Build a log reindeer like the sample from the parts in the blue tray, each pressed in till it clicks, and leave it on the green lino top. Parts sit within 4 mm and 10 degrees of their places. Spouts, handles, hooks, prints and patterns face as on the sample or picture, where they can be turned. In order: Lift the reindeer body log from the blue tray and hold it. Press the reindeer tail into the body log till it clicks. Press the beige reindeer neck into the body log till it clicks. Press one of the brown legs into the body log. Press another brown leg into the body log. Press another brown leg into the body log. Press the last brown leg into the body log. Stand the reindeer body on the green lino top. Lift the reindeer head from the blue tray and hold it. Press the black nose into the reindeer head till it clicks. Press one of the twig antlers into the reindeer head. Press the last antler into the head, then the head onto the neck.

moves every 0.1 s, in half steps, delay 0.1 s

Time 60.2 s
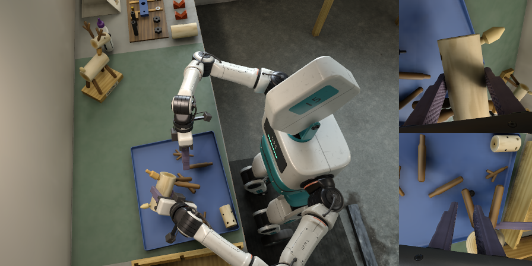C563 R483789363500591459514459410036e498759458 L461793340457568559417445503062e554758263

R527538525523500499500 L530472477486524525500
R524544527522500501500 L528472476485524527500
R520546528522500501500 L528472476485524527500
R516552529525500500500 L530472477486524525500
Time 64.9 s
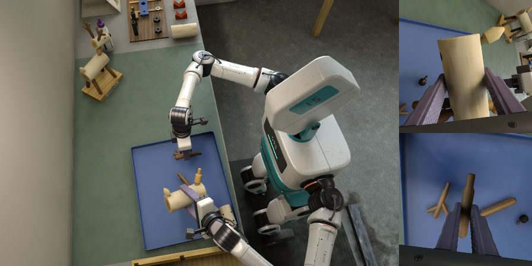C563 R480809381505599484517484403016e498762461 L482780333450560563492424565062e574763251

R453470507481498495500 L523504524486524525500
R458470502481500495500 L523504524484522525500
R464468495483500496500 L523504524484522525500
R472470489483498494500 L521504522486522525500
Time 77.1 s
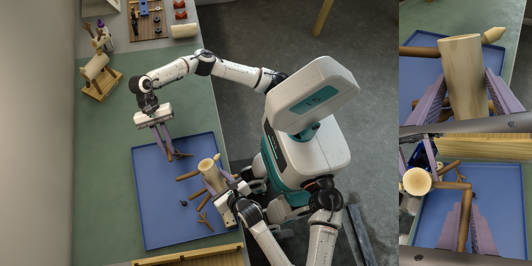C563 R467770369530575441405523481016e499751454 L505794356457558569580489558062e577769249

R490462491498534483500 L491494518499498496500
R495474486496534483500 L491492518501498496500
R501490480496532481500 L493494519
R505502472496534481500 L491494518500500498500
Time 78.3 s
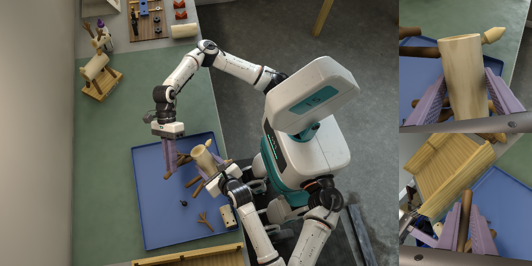C563 R472773349504563423435560546016e502751466 L500790369461562568577482561062e559763258

R522512501499512494500
R525508516 L500498502
R517502516
L500498500
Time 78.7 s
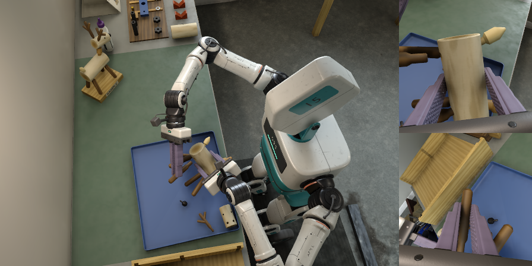C563 R476776350501563422441563550016e503751470 L499790370461562568576481562062e558763258

hold
hold
hold
hold
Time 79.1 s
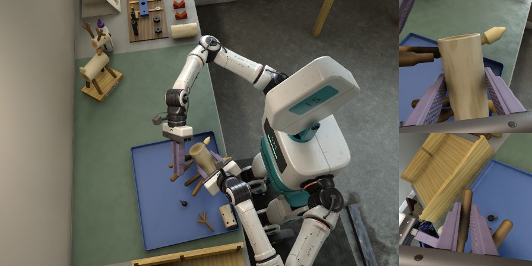C563 R477776350501563422441563550016e503751470 L499790370461562568577481562062e558763258

R503502503
R509502506500498500500
R508502508
R505500505
R503500505
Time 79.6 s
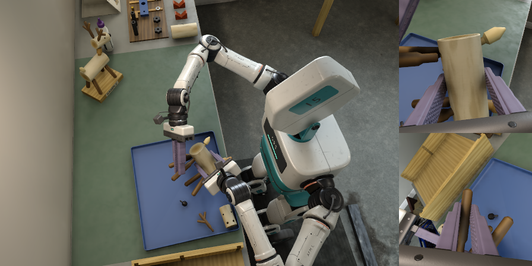C563 R478776351502563422440563550016e504751472 L499790370461562568577481562062e558763258

R505500505
R506500508
R506500508
R505500505
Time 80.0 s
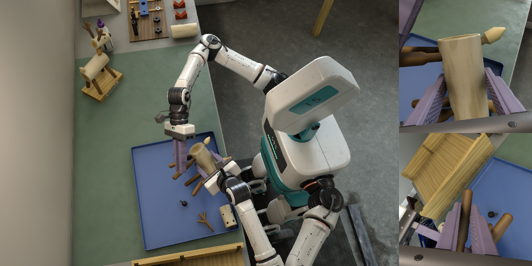C563 R479777352501563422440563550016e505752473 L499790370461562568577481562062e558763258

hold
hold
hold
R507502506 L499498498
R513502513 L495498495502498499500
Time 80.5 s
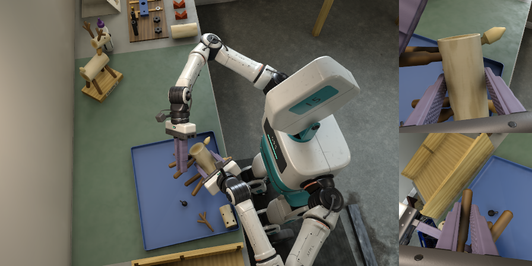C563 R480777353502563422440563550016e505752474 L499790370461562568577481562062e558763258

R515502514502498499500 L492496492502496499500
R516504512505496497500 L485496484502492499500
R519506513505494495500 L477494476502488499500
R523508516507492496500 L472494471502486499500
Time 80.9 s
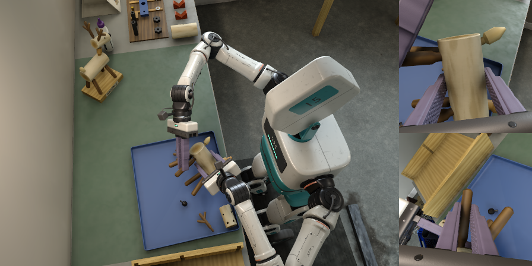C563 R481777354501563422441563550016e506752476 L499790370461562568577481561062e558763258

R523508516507492496500 L472492473
hold
R523510516
hold
R521510515 L474494473
R516508510507494496500 L480496481505488497500
R508504502505496497500 L490496489502492499500
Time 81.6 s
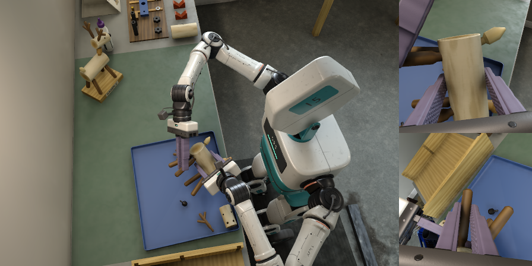C563 R481777354501562422440563550016e506752476 L499790370461562568577482561062e558763258

R502502499502498499500 L497498497500496498500
R499500498500500500500 L503498503500500498500
R497498497 L505500505500502500500
R497498497
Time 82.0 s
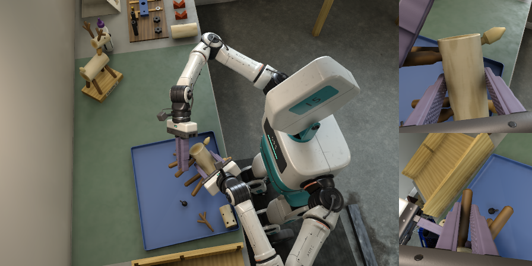C563 R481777354502563422441563550016e505752475 L499790370461562568576481562062e558763258

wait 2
R499498498500500502510 L503500503
R498500500500500502509 L502498500
R500500500
hold
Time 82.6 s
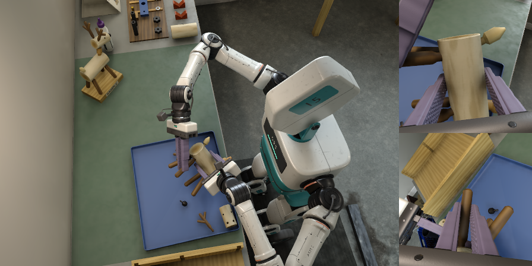C563 R481777354502563422440563550016e505752475 L499790370461562568576481562062e559763258

L501500502500500500500
R500500498500500500500
hold
R500500500
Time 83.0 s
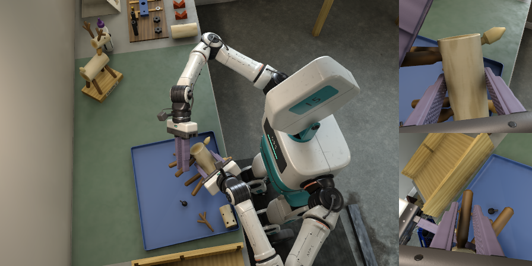C563 R481777354501563422440563550025e505752475 L499790370461562568577481561062e558763258

hold
hold
R493478519
R487458538 L498496500502500499500
R480446547 L488488499511498490500
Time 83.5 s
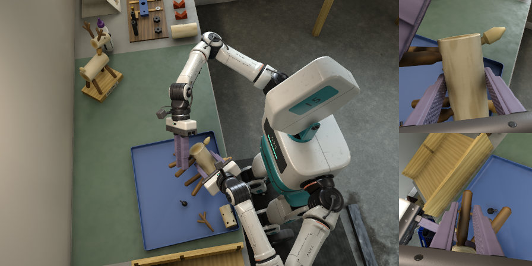C563 R479772358501563422440563550025e506751477 L499790370461562568577480561062e558764258

R475448545501500502500 L476482498519496482500
R472456539 L469478499524496477500
R476462531501500502500 L467476500527494476500
R476464529503500505500 L465476502527492476500
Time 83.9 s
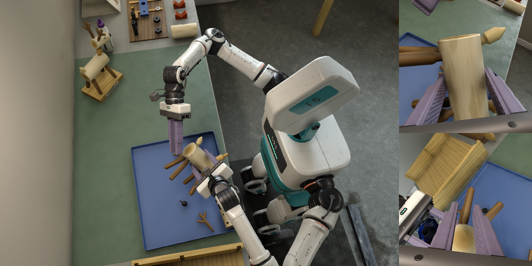C563 R474763366501563423440562550025e508750478 L494786370468557576571461559062e557766259

R476466529 L464476504527492476500
R477466527501500502500e505482497 L464480512527492476500e480516514
R477468527501500502500 L461486524528490476500e475514519
R477468527501500504500 L460492538528488476500
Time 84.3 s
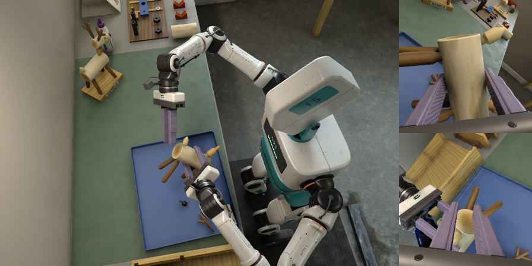C563 R468755373499565424438559551025e509746478 L485781373473544586556434551062e552772262

R477470525501500504500 L460496548528488478500
R477470525501500502500 L459502558528486480500
R479470526501500502500 L457508566528484480500
R480470524503500503500 L457510574528484480500
